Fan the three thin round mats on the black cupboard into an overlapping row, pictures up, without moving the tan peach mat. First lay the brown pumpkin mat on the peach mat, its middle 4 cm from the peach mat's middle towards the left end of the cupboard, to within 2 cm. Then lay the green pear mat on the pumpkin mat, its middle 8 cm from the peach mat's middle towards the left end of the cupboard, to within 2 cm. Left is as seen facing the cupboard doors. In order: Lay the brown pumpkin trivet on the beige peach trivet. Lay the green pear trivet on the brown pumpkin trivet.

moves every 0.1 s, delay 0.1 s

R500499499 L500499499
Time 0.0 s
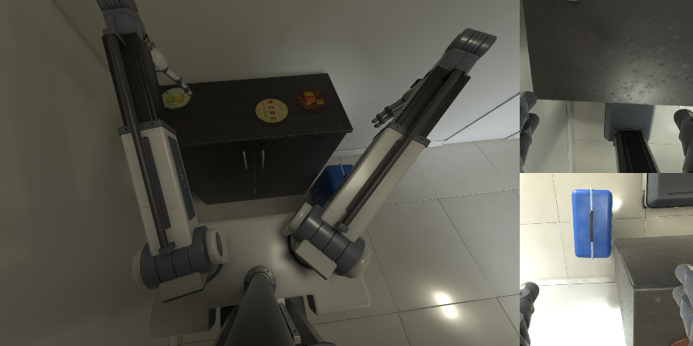C564 R626622365500600499401500488126t500425646i512574647m488574647e611569347 L417607382500600500599500512126t500575645i512426647m488426647e424556360

Rt500498499i500503499m500503499
Rt500490494i500510495m500510495
Rt500481487i500520488m500520488
Rt500477483i500524484m500524484
Rt500482485i500519486m500519486
Rt500490491
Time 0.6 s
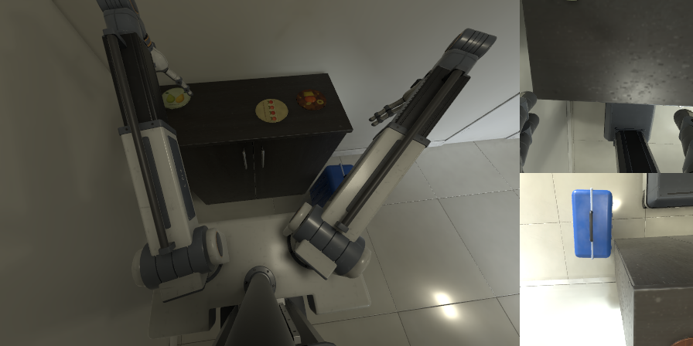C564 R626622365500600499401500488126t500404632i512595634m488595634e611569347 L418607382499600500599501512126t500575645i512426647m488426647e424556360

Ri500505496m500505496
hold
Rt500500501i500499500m500499500
R493502506500498500500t500502502i500498502m500498502
R483507518501496500500t500506505i500495504m500495504
R474512530501494500500t500502501i500498501m500498501
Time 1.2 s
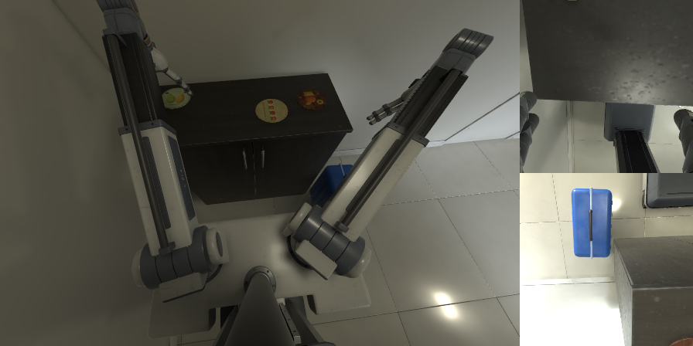C564 R624623367500600499401499486126t500399627i512599631m488599631e611569347 L418607382499600500599501512126t500575645i512426647m488426647e424556360

R468515536501494500500t500504503i500495503m500495503
R466516539501494500500t500499499i500502498m500502498
R464517540501494501500
R464517540501493501500
R464518541501493500500
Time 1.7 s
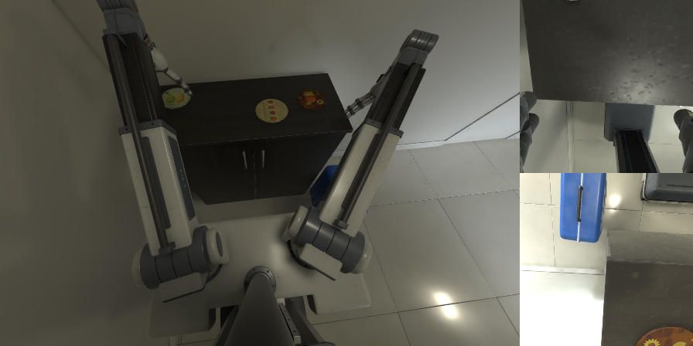C564 R608632386499600500403499476126t500401628i512598632m488598632e598576362 L418607382499600500599501512126t500575645i512426647m488426647e424556360

R464518541501494500500
R464518541501494501500
R464517541501494501500
R464517541501493501500
R463516541502493500500
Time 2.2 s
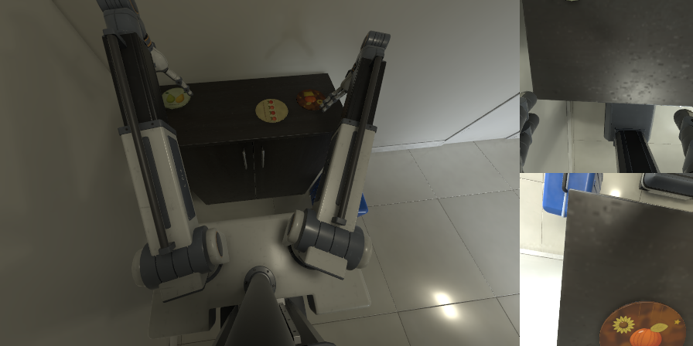C564 R589641408499600501406499465126t500401628i512598632m488598632e584583381 L418607382499600500599501512126t500575645i512426647m488426647e424556360

R464515540502494500500
R465512540501494500500
R466510538501494501500
R470511533501493501500
R477515524501493501500
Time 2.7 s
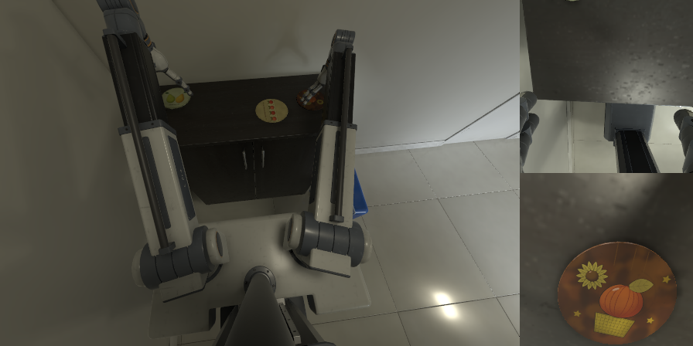C564 R571649428498600502411499454126t500401628i512598632m488598632e569590401 L418607382499600500599501512126t500575645i512426647m488426647e424556360

R486513514501495501500
R494506505
hold
R500498498501500500500
hold
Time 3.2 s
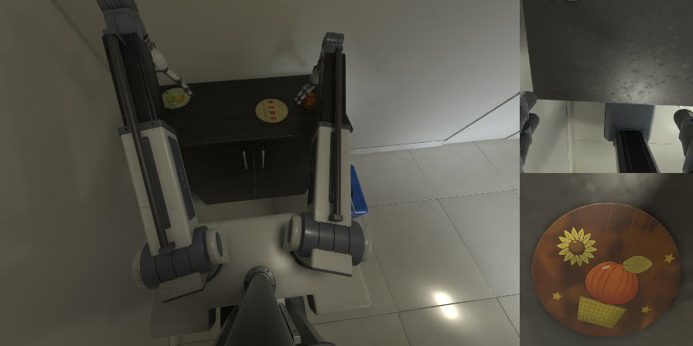C564 R566654434497600502414499449126t500401628i512598632m488598632e564594407 L418607382500600500599500512126t500575645i512426647m488426647e424556360

hold
R500500499
R500502500
R500504500
R500504500
R500504499
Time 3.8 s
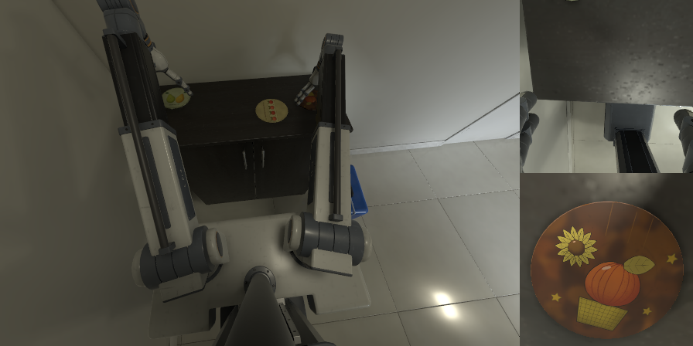C564 R566655434497600503414499449126t500401628i512598632m488598632e564595407 L418607382500600500599500512126t500575645i512426647m488426647e424556360

R499504499
R499504499
R500504499
R501504499
R501504499
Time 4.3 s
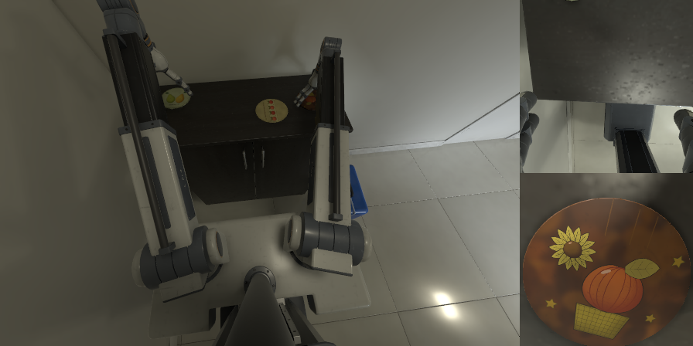C564 R566658434497600503414499449126t500401628i512598632m488598632e564598407 L418607382500600500599500512126t500575645i512426647m488426647e424556360

R500504499
R500505499
R500505499
R500497499i500501499
R500497499m500501499
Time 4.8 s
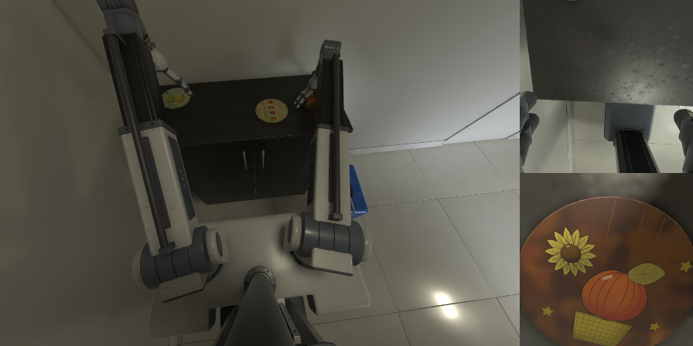C564 R566660434497600503414498449126t500400628i512598631m488598631e565600408 L418607382500600500599500512126t500575645i512426647m488426647e424556360

hold
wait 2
Ri500502499
R500498499t500507507i500492505m500492505
R500497499t500512510i500487508m500487508
R500496499t500513510m500487508
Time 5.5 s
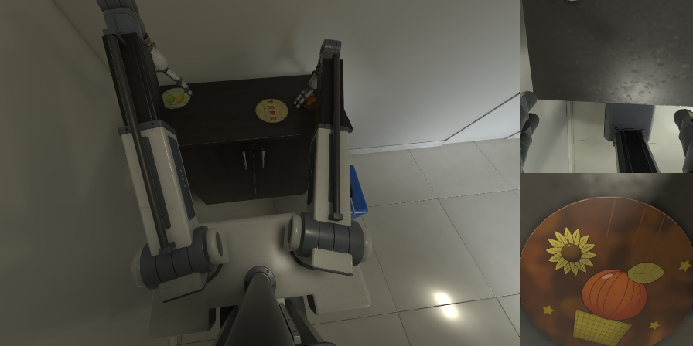C564 R566659434497600503414499449126t500402629i512598631m488597632e564599407 L418607382500600500599500512126t500575645i512426647m488426647e424556360

R500497499t500515510i500489507m500489507
R500498499t500514509i500488508m500487508
R499498499t500514508i500487508m500488507
R499499499t500513508i500487508m500488507
R500499499t500504502i500497502m500498501
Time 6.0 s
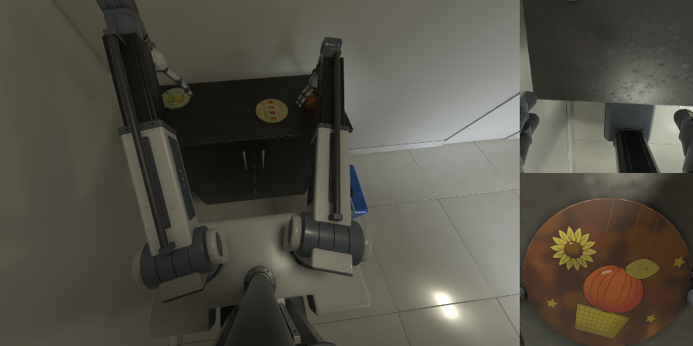C564 R566657435497600503414499449126t500415640i512584641m488582642e564597408 L418607382500600500599500512126t500575645i512426647m488426647e424556360

Rt500504502i500497501m500498501
Ri500498500
R500500499t500507504i500494503m500494503
Ri500494503
hold
R504501494500498500500
R513500484499495500500
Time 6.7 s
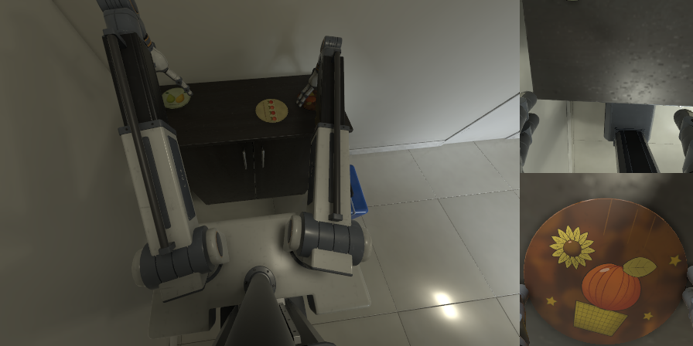C564 R566657434497600503414499449126t500417642i512582643m488581643e564597407 L418607382500600500599500512126t500575645i512426647m488426647e424556360

R522500473499492500500
R529500465500491500500
R532500460500491500500
R534500458499491500500
R535500457499491500500
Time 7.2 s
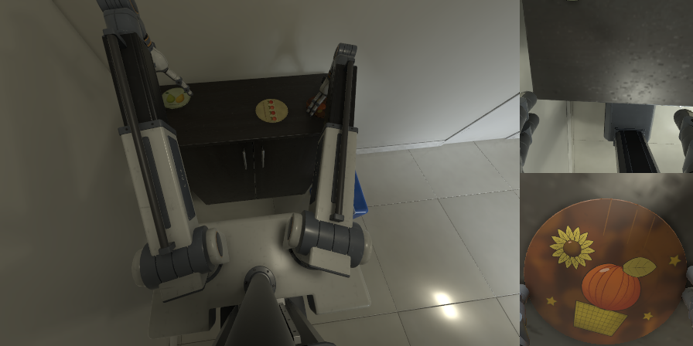C564 R578656420497600503422499437126t500418642i512581643m488580643e573597395 L418607382500600500599500512126t500575645i512426647m488426647e424556360

R536500457500491500500
R535500457500490500500
R533500459499490500500
R530500463499491500500
R526500468499491499500
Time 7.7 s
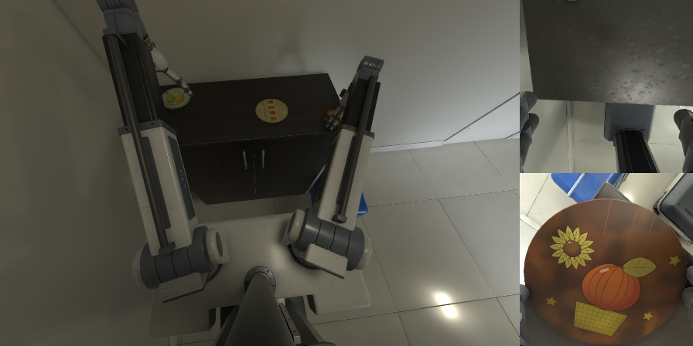C564 R595656400496600502434499425126t500417642i512581643m488580643e587597376 L418607382500600500599500512126t500575645i512426647m488426647e424556360

R519500476500492499500
R510499487
hold
hold
hold
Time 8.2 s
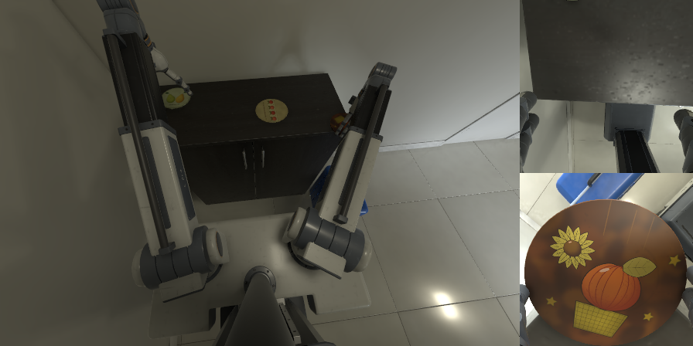C564 R601656392497600502440499420126t500418642i512581643m488580643e593597368 L418607382500600500599500512126t500575645i512426647m488426647e424556360

R500502499499500499500t500503501i500498501m500497501
R500505499498500497500t500501500i500499500m500499500
Rt500499499i500501499m500501499
Rt500498499i500502499m500502499
Rt500497498i500503498m500503498
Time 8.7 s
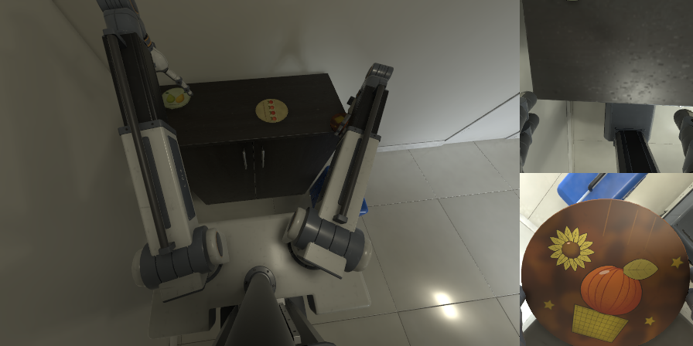C564 R601658392500600500440499420126t500415640i512583642m488582642e592598369 L418607382500600500599500512126t500575645i512426647m488426647e424556360

Rt500495496i500505496m500506496
Rt500497497i500504497m500504497
Rt500499499i500502499m500502498
hold
R499498498i500499500
Rt500501500i500499500
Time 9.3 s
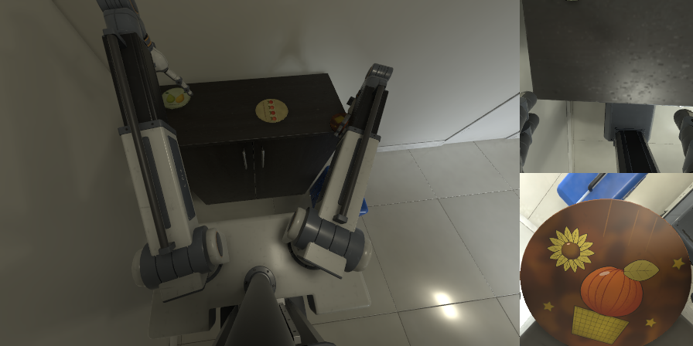C564 R601658392500600500440499420126t500412637i512587639m488587639e591598369 L418607382500600500599500512126t500575645i512426647m488426647e424556360

hold
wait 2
Rt500507505i500492505m500492505
Rt500510506i500489507m500489507
Rt500510507i500489507m500489507
Rt500500499i500500499m500501499
